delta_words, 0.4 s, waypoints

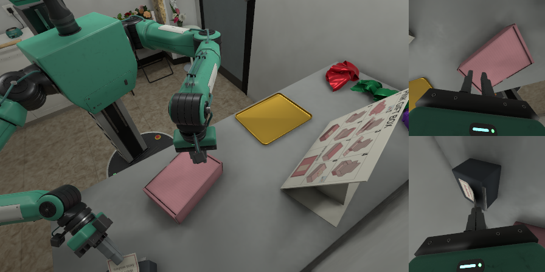R -281 580 82, 63 57 -52, -13 74 66, 0. L -63 511 331, 0 100 0, -100 0 -2, 20. Base. Camera 695, -7 77 63, 100 9 0

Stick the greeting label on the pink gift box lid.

R right 6 up 50 near 9 ccw 1 close 1 L right 0 B500500500
